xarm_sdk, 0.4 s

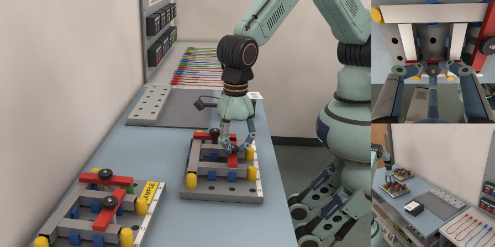R 397 402 939, -1 1 -100, -50 -86 0, 26, tips 0 -21 146, 18 10 146, -18 11 146. Base. Camera 425 1221 1370, 11 -91 -41, -99 -12 0
arm.set_servo_cartesian([396.6, 402.4, 938.5, -180.0, 0.6, -30.3])
arm.set_gripper_position(155)
arm.move_thumb(0.0, -20.9, 146.3)
arm.move_index(18.2, 10.2, 146.0)
arm.move_middle(-18.4, 10.6, 146.4)
base.move(0.0, 0.0, 0.0)

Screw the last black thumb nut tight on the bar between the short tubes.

arm.set_servo_cartesian([396.6, 402.5, 939.4, -179.9, 0.6, -30.1])
arm.set_gripper_position(152)
arm.move_thumb(0.0, -21.5, 146.3)
arm.move_index(18.3, 11.2, 146.0)
arm.move_middle(-20.1, 10.6, 146.8)
base.move(0.0, -0.1, 0.0)
